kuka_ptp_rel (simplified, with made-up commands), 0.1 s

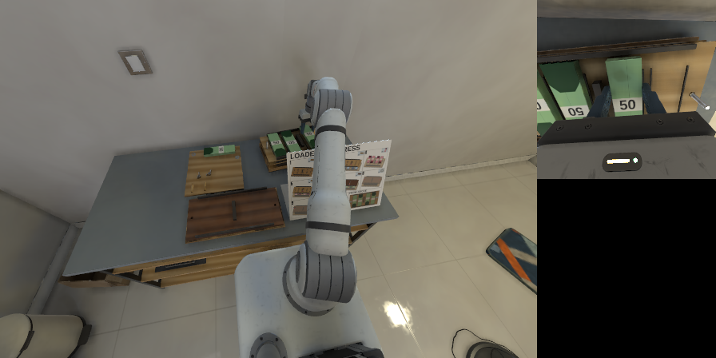R joints 17 61 54 0 64 -23, 748 -210 115, 0 0 -100, 10 -99 0, 49. Torso joints 482. Base. Head -10 53. Camera -4 137 755, 59 -11 -80, -18 -98 0

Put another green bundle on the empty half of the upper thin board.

PTP_REL {A1 0.04, A2 0.29, A3 0.03, A4 0.01, A5 -0.31, A6 -0.05}
GRIP(47.7)
